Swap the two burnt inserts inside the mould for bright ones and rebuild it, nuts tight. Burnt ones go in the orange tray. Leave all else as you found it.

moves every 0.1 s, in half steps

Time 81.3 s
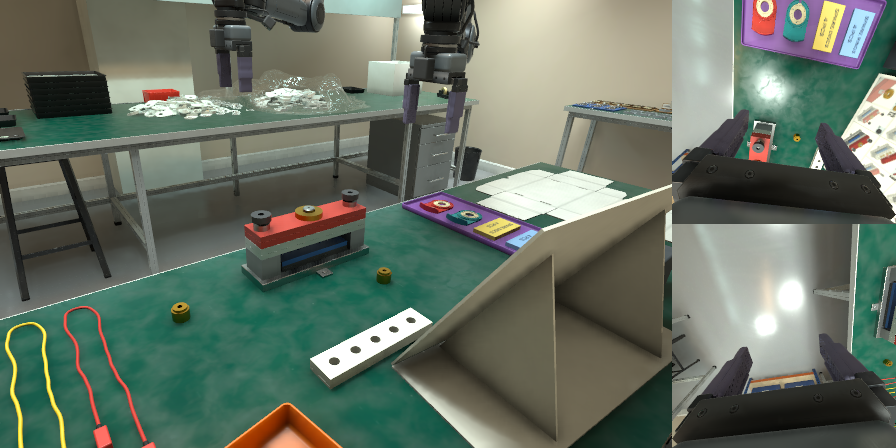C525 R443534500500600500562500421094e478490583 L547542450500600500562500421094e576506534

R500500500500500500460 L500500500500500500460
R504512506500506500460 L496508508500508500460
R508528514500514500460 L492524522500520500460
R514552528500526500500 L484542544500536500460
R520572538500538500460 L478556562500552500472
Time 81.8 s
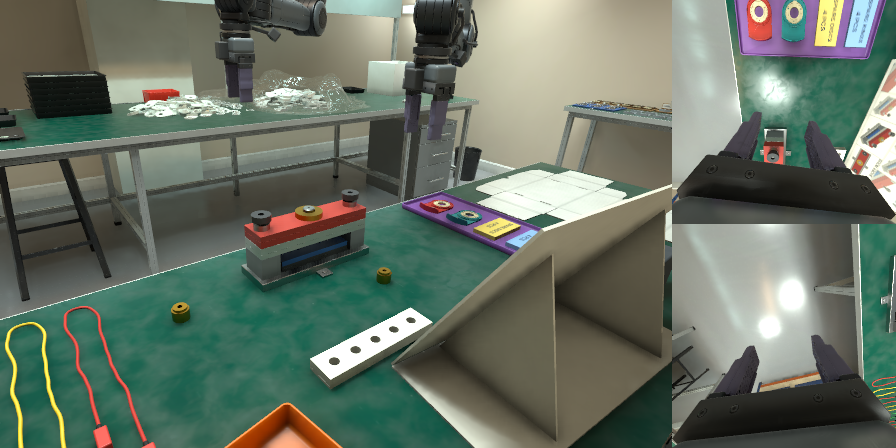C525 R445542504500600500549500413067e480492587 L545549457500600500544500410054e576505539

R528578550500548500500 L474552570500564500500
R532570558500556500500 L474534568500576500500
R536550566500570500500 L474518566500586500500
R540526574500584500500 L474510568500592500500
R546512580500590500500 L474504570500594502500
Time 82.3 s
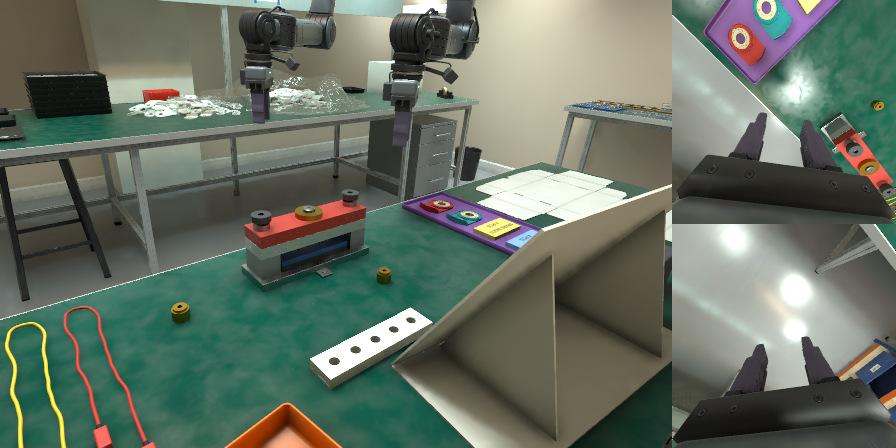C525 R456555522500600500485500401048e487501604 L538556476500600499467500406048e582503553

R548504584500592500500 L474500570502592500500
R546502584500594500500 L472500570502592500500
R546502584502594500500 L472502568500594500500
R548502584502592500500 L472500568500594502500
R546500584500592500500 L474500570502594500500
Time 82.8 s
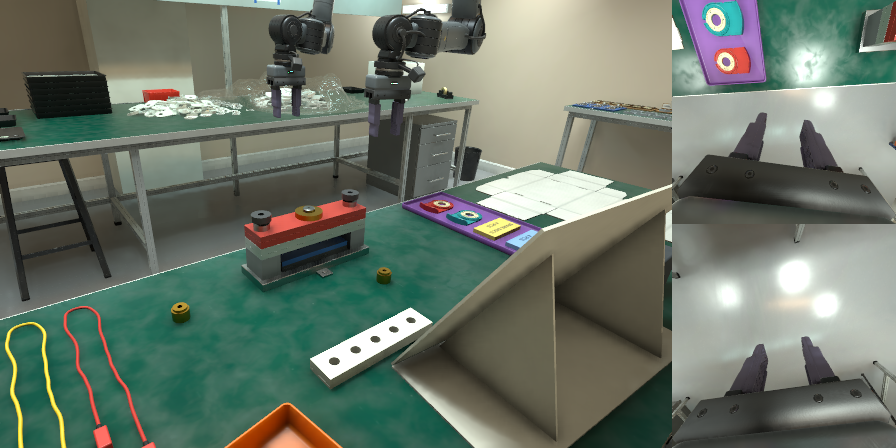C525 R469556545499600499413499450048e486505627 L530556496500600500405500468048e588500561

R546500586500592498500 L472502572502594500500
R546502584502594498500 L472502570500594500500
R548502582502594500500 L474500568500592500500
R544502582502592500500e476482570 L474500568502594500500
R536502574500580500500e492484564 L472502570502594500500
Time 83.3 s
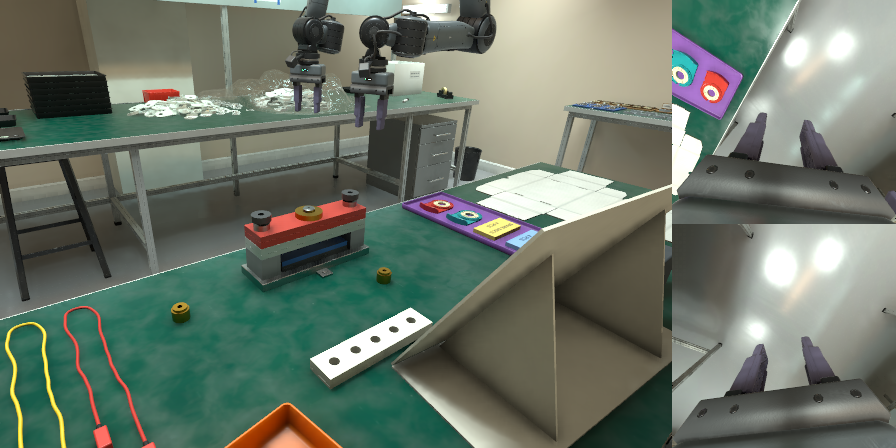C525 R482556569500600500406500535048e479502647 L523556515500600500417500555048e594499559

R530502556500560500500e492486546 L474502570502592500500
R518500530500536500500 L474500568502592500500
R506500510 L470500568500594500500
R500500502502502500500 L474500562500584500500e496506484
L480500550502570500500e498504488
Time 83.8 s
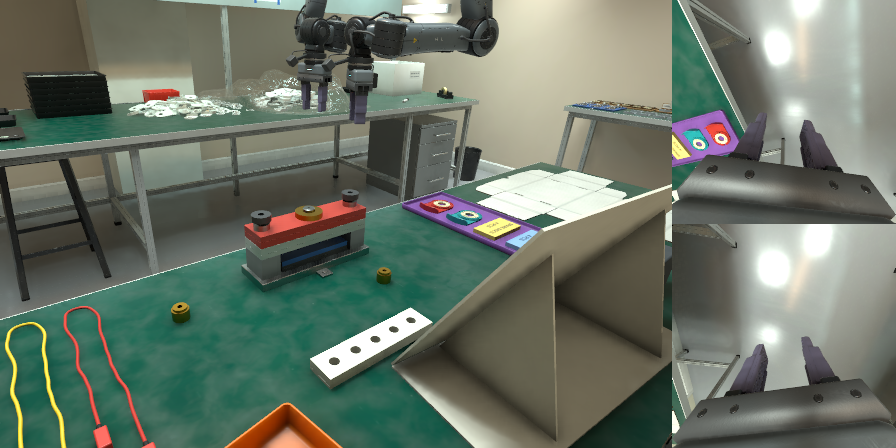C525 R485556574499600500417500555048e477499654 L516556534500600499487501599048e594500555

L488502534502546500500e496502494
Le496502500
L498500502
hold
L500500500500500500500
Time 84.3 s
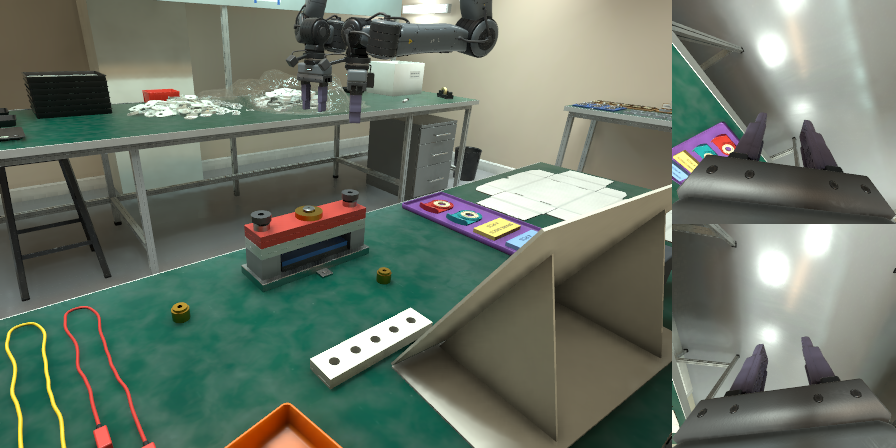C525 R485556575500600500417500555048e477499654 L515556537500600500501500600048e594500554

L500500500 B501499502
B505498507
B509496514
B514493521
B519491527
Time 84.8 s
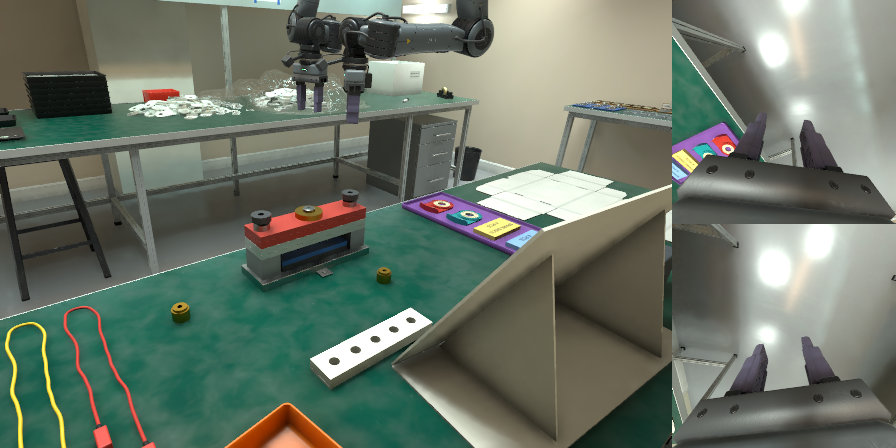C525 R481556571500600500414500551048e470499650 L513556534500600500496500600048e591500555

B523489533
B527487540
B531486546
B535485552
B538483557
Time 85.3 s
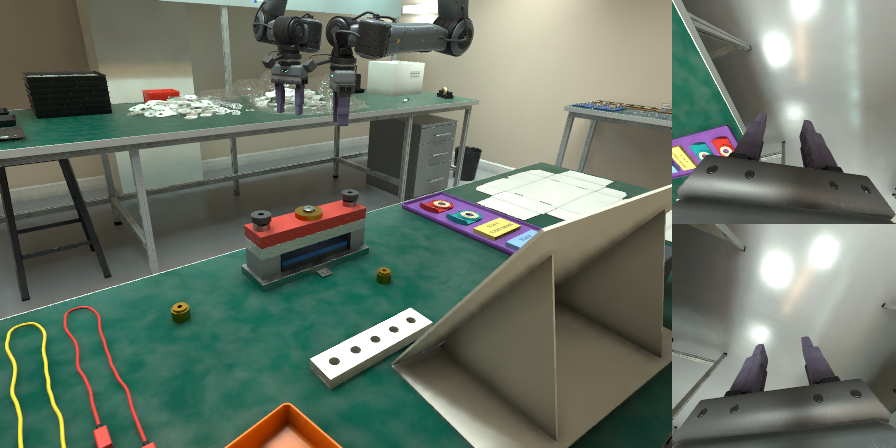C525 R467556555499600500406499535048e444499633 L505556524500600500479500598048e579500558

B542481561
B545480566
B548480570
B550479573
R502500498 B552478576
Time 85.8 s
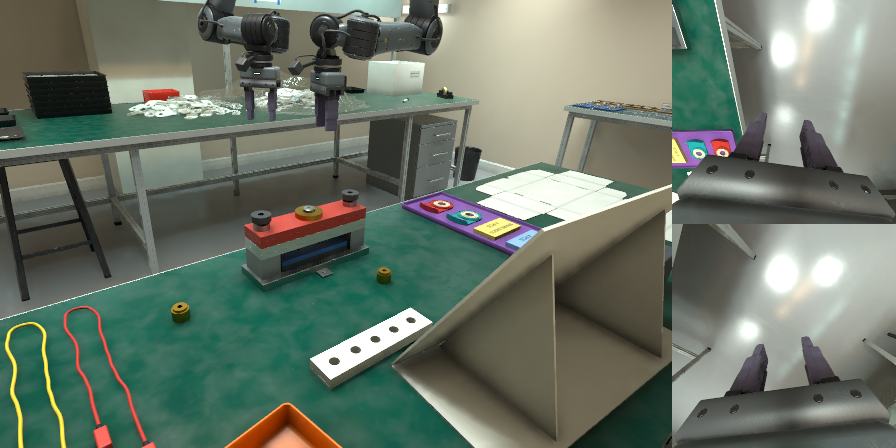C525 R453556530499600500401499512048e410499597 L496556509500600500456500590048e559500560

B554477579
B555477581
B556477582
B557476582
B557476583
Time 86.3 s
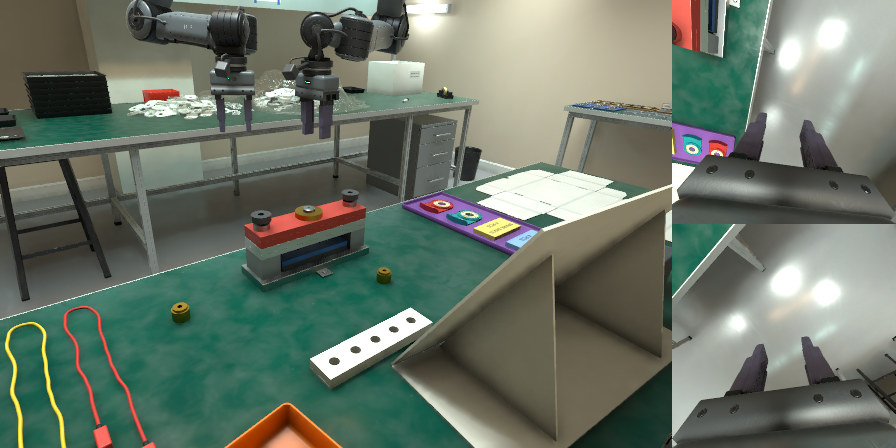C525 R443556489499600500402499478048e382499544 L491556484500600500428500570048e535500554

B557476583
B556477582
B555477580
B554478578
B551478575
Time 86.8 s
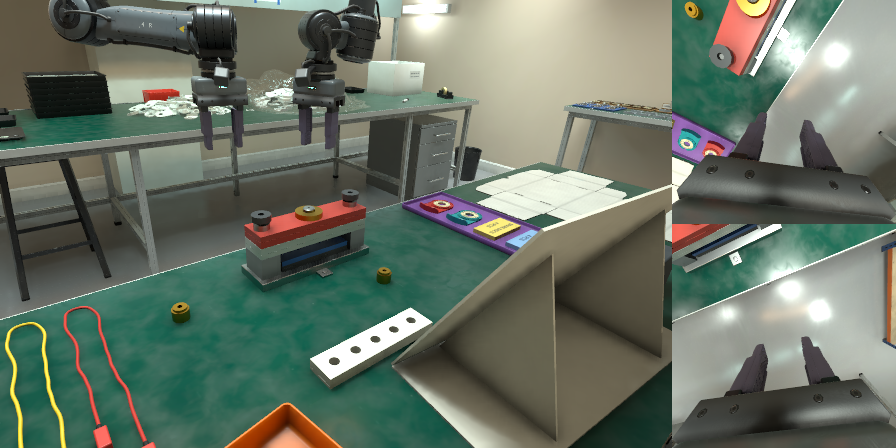C525 R447556451499600500414499449048e372499484 L494556462500600500410500544048e514500542

B549479572
B547480568
B544481565
B541482560
B537483555
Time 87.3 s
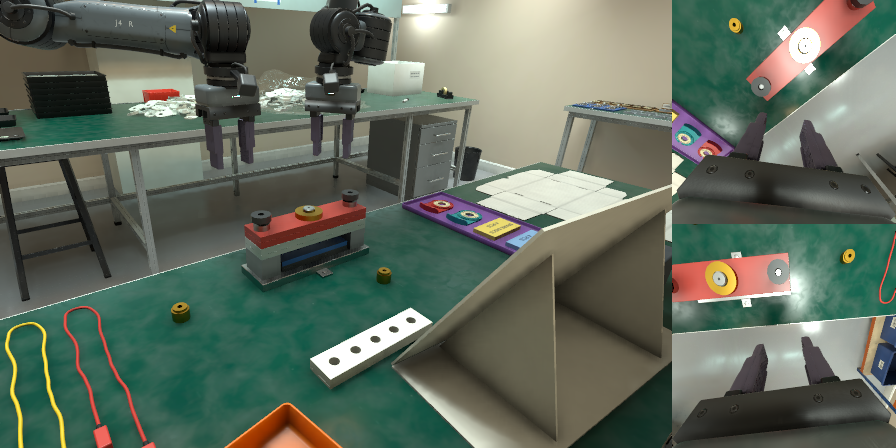C525 R458556423500600500429499429048e378499435 L501556445500600500402500521048e501500527

B533485550
B529487544
B526488537
B521490531
B517492525
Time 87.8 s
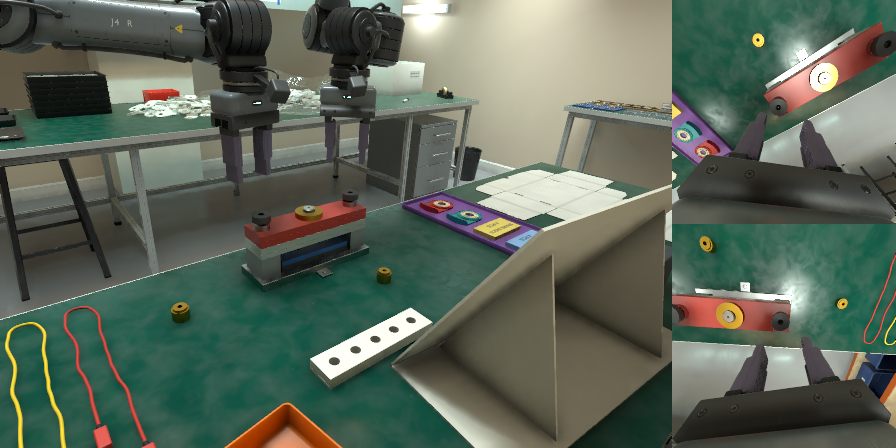C525 R468556408500600499441499420048e388499405 L508556436500600500400500506048e495500516

B512494519
B508496512
hold
hold
hold
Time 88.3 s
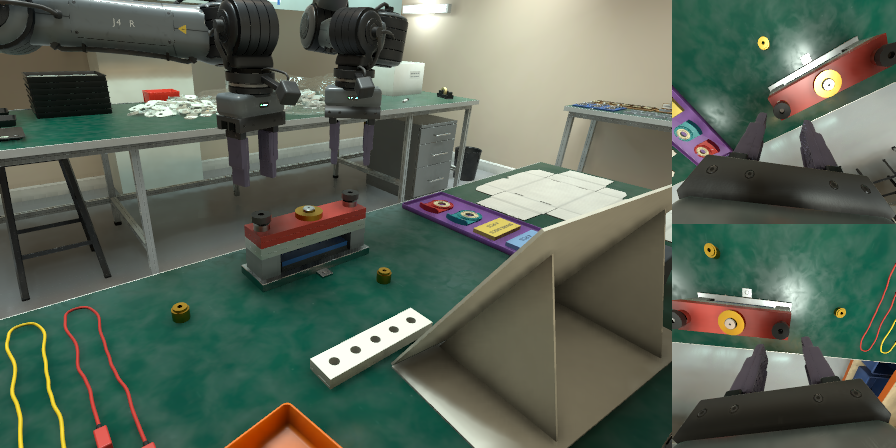C525 R471556405500600500443500418048e392499399 L509556434500600500400500503048e493500513

hold
hold
hold
hold
R500504500 L500504500
R500516500e500516500 L500516500e500516500
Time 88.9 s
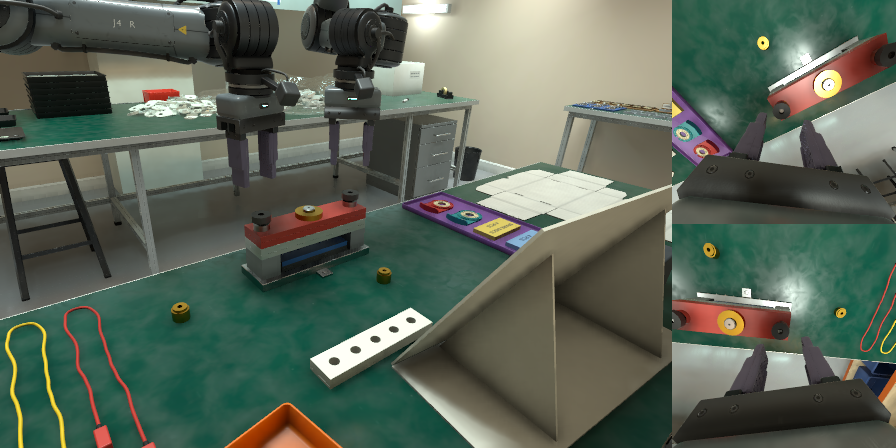C525 R471557405500600500443500418048e391500399 L509557434500600500400500503048e494500513

R500532500e500534498 L500532500e498534500
R498542500e500542500 L500542500e498542500
R500544500e500542504 L500544500e502542500
R502538500e500540494 L500536500e494540500
R500522500e500526490 L500522502e492526500
